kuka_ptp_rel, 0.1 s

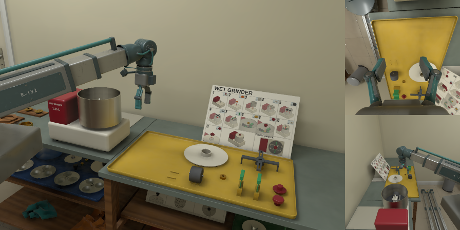R joints -47 102 78 98 -1 -105 -121, 467 447 252, -2 -5 -100, 21 98 -5, 75. Torso joints 637. Base. Camera 722 -640 654, -11 92 -37, 99 14 5

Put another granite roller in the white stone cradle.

PTP_REL {A1 2.15, A2 -0.82, A3 4.4, A4 4.3, A5 -0.23, A6 0.55, A7 -2.18}
